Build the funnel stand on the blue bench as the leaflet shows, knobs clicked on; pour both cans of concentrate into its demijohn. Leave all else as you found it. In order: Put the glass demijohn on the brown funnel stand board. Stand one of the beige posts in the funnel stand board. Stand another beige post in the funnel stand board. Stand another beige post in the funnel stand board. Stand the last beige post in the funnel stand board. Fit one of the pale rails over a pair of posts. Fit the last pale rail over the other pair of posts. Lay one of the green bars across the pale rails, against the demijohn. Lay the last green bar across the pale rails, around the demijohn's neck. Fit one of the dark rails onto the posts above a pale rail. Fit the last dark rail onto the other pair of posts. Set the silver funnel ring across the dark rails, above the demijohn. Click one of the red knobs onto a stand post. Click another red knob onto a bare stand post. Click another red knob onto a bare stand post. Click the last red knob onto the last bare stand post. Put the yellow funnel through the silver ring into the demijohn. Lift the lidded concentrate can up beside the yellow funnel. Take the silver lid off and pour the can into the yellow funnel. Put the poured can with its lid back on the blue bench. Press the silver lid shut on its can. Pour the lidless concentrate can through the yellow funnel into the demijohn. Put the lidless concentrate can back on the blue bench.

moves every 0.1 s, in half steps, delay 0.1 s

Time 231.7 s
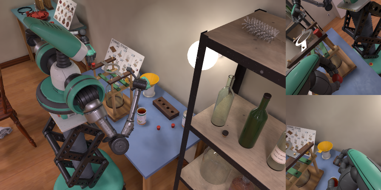C541 R495739541457581540568500573024t516520607i517574608m506544574r490540566l479540560e473758448 L407754636498600499439500579017t515470624i524439625m507438626r490457556l478458551e324698620

L566406495500486500500
L569410495501484498500
L572414495501484498500
L578418494501484498500
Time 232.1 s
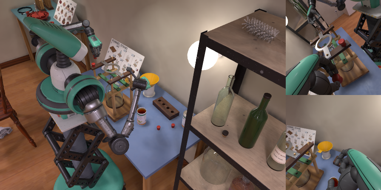C541 R495739541457581540568500573024t516520607i517574608m506544574r490540566l479540560e473758448 L421736635498600499431500573017t515470624i524439625m507438626r490457556l478458551e332700625

L586426493501484498500
L593444490501484498500
L597466488502484497500
L587498488504486498500
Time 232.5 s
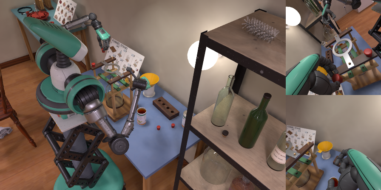C541 R495739541457581540568500573024t516520607i517574608m506544574r490540566l479540560e473758448 L439724633499600499424500565017t515470624i524439625m507438626r490457556l478458551e347702632

L568526489504488498500e542504512
L540544493501492498500
L517544498
L501530498
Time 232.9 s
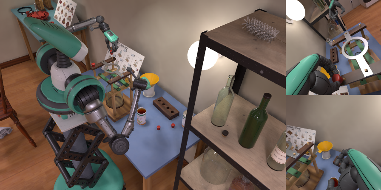C541 R495739541457581540568500573024t516520607i517574608m506544574r490540566l479540560e473759448 L449731632499600500420500560017t515470624i524439625m507438626r490457556l478458551e353704634

L498512499
L498502499501500498500
hold
L500500500
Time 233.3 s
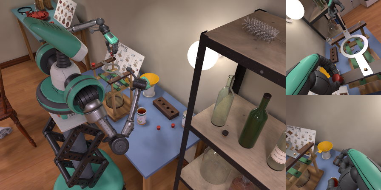C541 R495739541457581540568500573024t516520607i517574608m506544574r490540566l479540560e473759448 L449732631500600500420500560017t515470624i524439625m507438626r490457556l478458551e352704633

L501502498
L501504496
L500506493
L500506493
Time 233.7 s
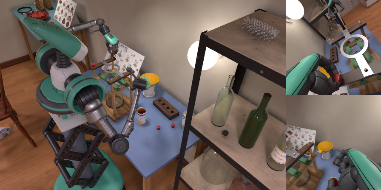C541 R495739541457581540568500573024t516520607i517574608m506544574r490540566l479540560e473759448 L449733631500600500420500560017t515470624i524439625m507438626r490457556l478458551e352704633

L501508496
L500510500
L500510500
L500510500
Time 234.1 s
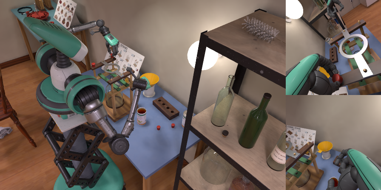C541 R495739541457581540568500573024t516520607i517574608m506544574r490540566l479540560e473759448 L449735630500600500420500560017t515470624i524439625m507438626r490457556l478458551e352705633

L498510499
L498512499
L500512500
L500512500
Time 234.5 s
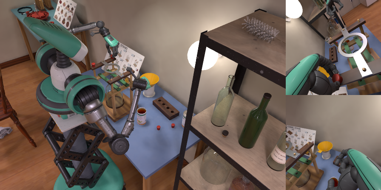C541 R495739541457581540568500573024t516520607i517574608m506544574r490540566l479540560e473759448 L449736630500600500420500560017t515470624i524439625m507439625r490457556l478458551e351705633

L500516500
L500520500t503480493i498510496
L500524500t503479493
L499526502t503477492i498511496m499510496
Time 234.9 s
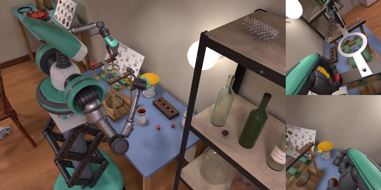C541 R495739541457581540568500573024t516520607i517574608m506544574r490540566l479540560e473759448 L449737630501600501420501560017t515471624i524439624m507439625r490457556l478458551e351705633

L500500503500500500500t503473490i498512496m499513494
L500500503499500502500
hold
hold
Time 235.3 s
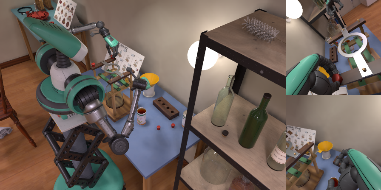C541 R495739541457581540568500573024t516520607i517574608m506544574r490540566l479540560e473759448 L449737630501600500420501560016t515470624i524439625m506439625r490457556l478458551e351705633

hold
hold
hold
L499502502t502477492i497511497m499511495
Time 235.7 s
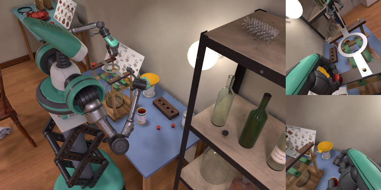C541 R495739541457581540568500573024t516520607i517574608m506544574r490540566l479540560e473759448 L449737630501600500420501560016t515470624i524439625m506439625r490457556l478458551e351705633

Lt501489497i499505499m500505498
Lt500501500i501500500m501500500
Li501499500m500499500
Lt500501500i500498500m500498500
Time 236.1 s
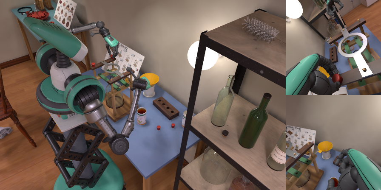C541 R495739541457581540568500573024t516520607i517574608m506544574r490540566l479540560e473759448 L449737630501600500420501560019t515472624i525438625m507438625r490457556l478458551e351705633

Lt500501500i500498500m500498500
Lt500503500i500496500m500496500
Lt500508500i499491500m500490500r500502503l500501504
Lt500506500i499493500m500492500r500503504l500501503
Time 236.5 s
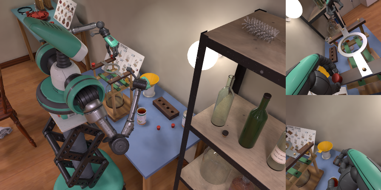C541 R495739541457581540568500573024t516520607i517574608m506544574r490540566l479540560e473759448 L449737630500600500420500560028t515476624i525433625m507432625r490458557l478459552e351705633

Lt500503500r500501505l501502506
Li500499500r500501503l501501503
L500486500i500499500l500500503
L500462500r500500502l500500502
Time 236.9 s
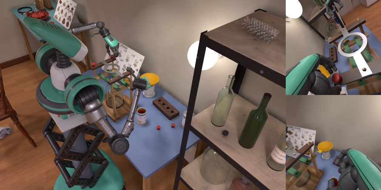C541 R495739541457581540568500573024t516520607i517574608m506544574r490540566l479540560e473759448 L449736630500600500420500560036t515479624i524428625m507428625r490460562l478460557e351705633

L500444500r500500502
L500440500r500500502
L500454500r500500502l501500501
L500476500r500500502
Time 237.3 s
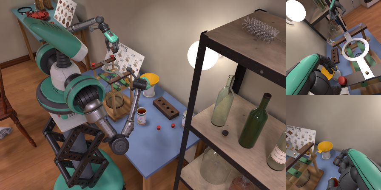C541 R495739541457581540568500573024t516520607i517574608m506544574r490540566l479540560e473759448 L449726630501600500420501560036t515479624i524428625m507427625r490460564l478461559e353703634

Lr500500502
hold
hold
Ri500501502m500500501
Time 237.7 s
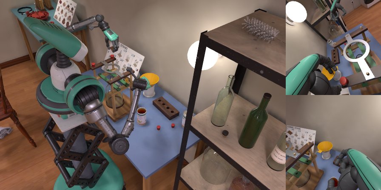C541 R495739541457581540568500573024t516520607i517574608m506544574r490540566l479540560e473759448 L449725630501600500420500560036t515479624i524428625m507427625r490460566l479460559e354703634

Rt501496508i500507511m499501512
Rt502485516i501519517m499513534
Rt500475515i503526513m499543547
Rt499475508i507521505m501557536
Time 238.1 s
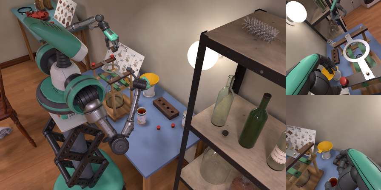C541 R495739541457581540568500573070t517500624i518600625m505570619r490540566l479540560e473759448 L449725630501600500420500560036t515479624i524428625m507427625r490460566l479460559e354703634

Ri503508500m501541516
Rt499493499i504503499m501524501
Rt499497499
hold
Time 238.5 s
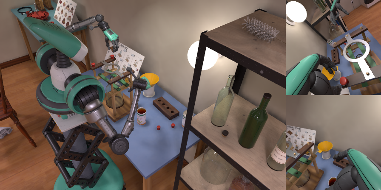C541 R495739541457581540568500573096t516489623i523601626m506604626r490540566l479540560e473759448 L449725630501600500420500560036t515479624i524428625m507427625r490460566l479460559e354703634

hold
R511520498498494496500t500507501i500497500m500494500
R527546498496488489500t500513502i500492500m500488500
R542574497491482483500t500515501i500492499m500488500
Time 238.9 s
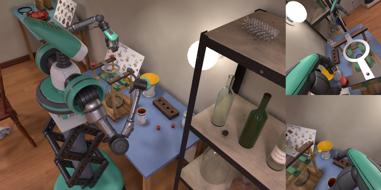C541 R498745541458583536564499577083t515497625i523594627m506597625r490540566l479540560e472759447 L449725630501600500420500560036t515479624i524428625m507427625r490460566l479460559e354703634

R552590497489478479500t500512500m500488500
R555600497490476477500t500510500i501494499m500488500
R557602498490474477500t499511500i500489500m500488500
R555602497489476474500t500512500i500488500m500488500
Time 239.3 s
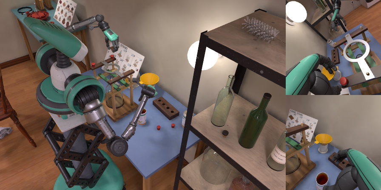C541 R510765540466592522549497587056t515512625i524584625m506582625r490540566l479540560e472758444 L449725630501600500420500560036t515479624i524428625m507427625r490460566l479460559e354703634

R555602497489476474500i500489500m500495500
R555604497489476474500t500502500i500495500m500495500
R555604497489476474500t500498500i500499500m500499500
R554604498489478474500t500506499i500497499m500495499r500500499l500500499
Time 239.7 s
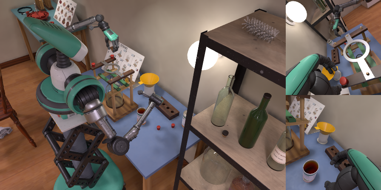C541 R519784539478597512535496594045t515516625i524577625m506576625r490540566l479540560e474757446 L449725630501600500420500560036t515479624i524428625m507427625r490460566l479460559e354703634

R551606499491478476500t500502500i500499500m500499500r501500500l500499500
R546608500491478476500t500505500i500497500m500497500r500500499
R538606499491478476500t500498500i500500501m500501500r500500501l500500501
R526588499493482480500
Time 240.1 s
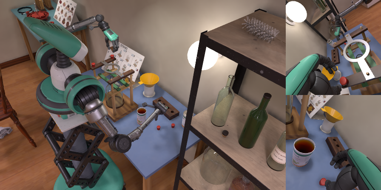C541 R529807538493600502518499598039t515520624i524574625m506574625r490540566l479539560e475758450 L449725630501600500420500560036t515479624i524428625m507427625r490460566l479460559e354703634

R514564501495486486500i500501500
R506536502497494490500
hold
hold
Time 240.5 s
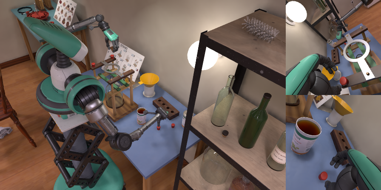C541 R531816538500600500512500599042t515518624i524575625m506575625r490540567l478539560e475759453 L449725630501600500420500560036t515479624i524428625m507427625r490460566l479460559e354703634

R500498500500500500500
hold
R500498500
R498506499
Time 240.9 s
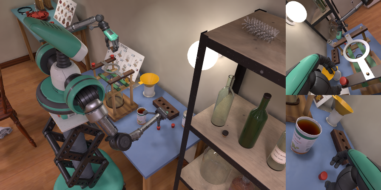C541 R531816538500600500512500599042t515518624i524575625m506575625r490540567l478539560e475759453 L449725630501600500420500560036t515479624i524428625m507427625r490460566l479460559e354703634

R498522499
R497538498
R498544499
R498542499t500506500i500494500m500495500
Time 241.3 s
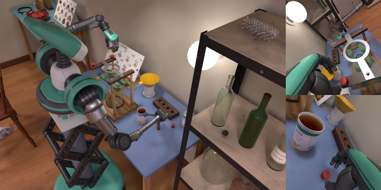C541 R531822537500600500512500599042t515518624i524575625m506575625r490540567l478539560e474760454 L449725630501600500420500560036t515479624i524428625m507427625r490460566l479460559e354703634

R500536500t500511500i500489500m500490500
R500524500t500512500i500488500m500489500
Rt500510500i500494500m500490500
Rt500503500i500495500m500496500
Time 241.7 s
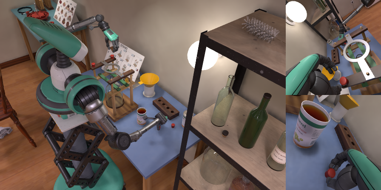C541 R531827538500600500512500599020t515529625i524564626m506564625r490540567l478539560e474761456 L449725630501600500420500560036t515479624i524428625m507427625r490460566l479460559e354703634

Rt500505498i500496499m500499499r500500499l501500499
Rt502518494i499491497m500493496r500500497l501500497
Rt503529489i498486495m500488494
Rt503530487i497485494m500486493r500500497l501500497
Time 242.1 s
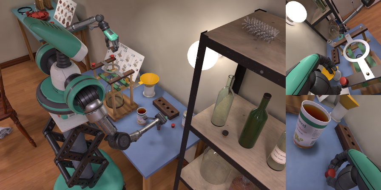C541 R531827538500600500512500599017t515531624i524562625m506564625r490540564l479539557e474761456 L449725630501600500420500560036t515479624i524428625m507427625r490460566l479460559e354703634

Ri497485494r500500497l500500497
Rt503530487i497483493m499484493r500500497
Ri497483494r500500497l500500498
Rt504529488i497484494m499485494r500500497l500501498
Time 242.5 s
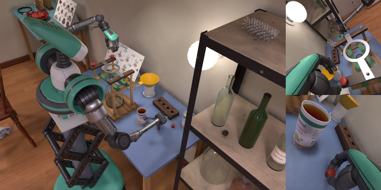C541 R531827538500600500512500599016t515531624i524562625m506563624r490540561l479539555e474761456 L449725630501600500420500560036t515479624i524428625m507427625r490460566l479460559e354703634

R500498500t503527489i497485495m499486494l500501498
R498484499t503525490i498486495m499487495r500501498l500501498
R498464499t503524491i498487495r500501498l500501498
R495440504t503523492i498487496m500488496
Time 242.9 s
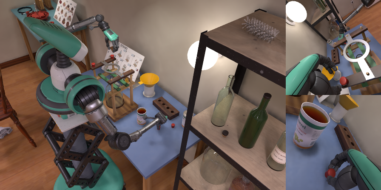C541 R531822537500600500512500599016t515531624i524562625m506563625r491541557l478541552e474761454 L449725630501600500420500560036t515479624i524428625m507427625r490460566l479460559e354703634

R490424510t503522492i497488496m500489495r499501499l500501499e503492487
R479408517t502521492
R476398522t502520493i498489496m499490495r499501499
R471394528m499490496r500502499
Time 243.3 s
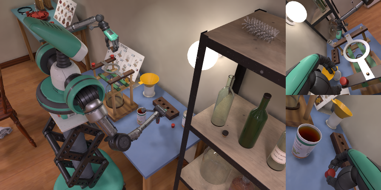C541 R527806540500600500512500599017t516531624i524562625m506563625r490542557l478542551e475759451 L449725630501600500420500560036t515479624i524428625m507427625r490460566l479460559e354703634

R469396531t502521493
R466398532t502522492i498488496m500489496
R467396533
R468398536
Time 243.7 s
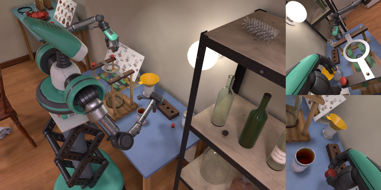C541 R521785547500600500513500599017t516531624i525561625m506563625r490543556l478542551e479756453 L449725630501600500420500560036t515479624i524428625m507427625r490460566l479460559e354703634

R468400536
R466400537
R465400539
R463402542e531486564
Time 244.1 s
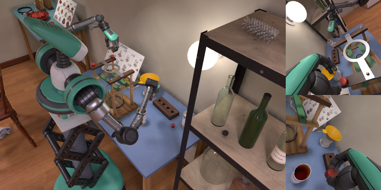C541 R515765555500600500513500599017t516531624i525561625m506563625r490543556l478542551e486753461 L449725630501600500420500560036t515479624i524428625m507427625r490460566l479460559e354703634

R462402544
R459404547
R458406548
R456412552
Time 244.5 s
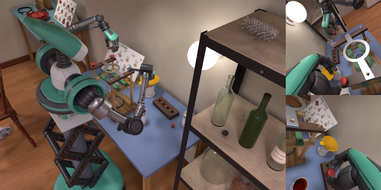C541 R507745564500600500513500599017t516531624i525561625m506563625r490543556l478542551e492749476 L449725630501600500420500560036t515479624i524428625m507427625r490460566l479460559e354703634

R452416556
R447422563t502521493i497489496e521450579
R442432566e520444573
R437448570e509452570
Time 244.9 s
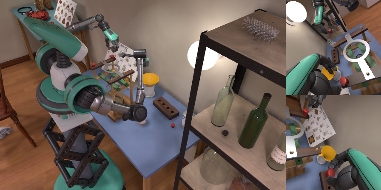C541 R495728578500600500512500599017t516530624i524562625m506563625r490543556l478542551e496739492 L449725630501600500420500560036t515479624i524428625m507427625r490460566l479460559e354703634

R434470570 L500500500
R441496561502500501500
R452522546
R471540525
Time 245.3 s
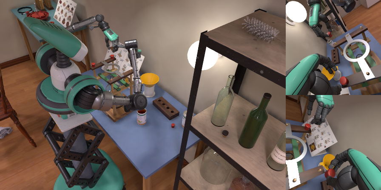C541 R484728589500600499512501599017t516530624i524562625m506563625r490543556l478542551e494735503 L449725630501600500420500560036t515479624i524428625m507427625r490460566l479460559e354703634

R487542510
R497528500
hold
hold
